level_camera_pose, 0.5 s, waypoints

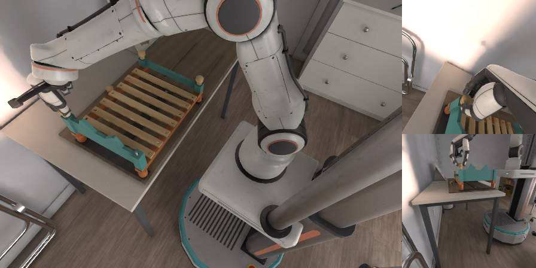R -406 628 475, 0 100 0, -76 0 65, 25, tips 21 42 177, 34 88 179, 9 89 178, -14 57 93, -30 56 84. Base. Camera 1617, 7 84 54, 100 -8 0
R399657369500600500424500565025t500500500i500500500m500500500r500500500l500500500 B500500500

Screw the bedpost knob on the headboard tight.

R398657369500600500492500600008t501517495i499493497m500492497r500500492l501501493
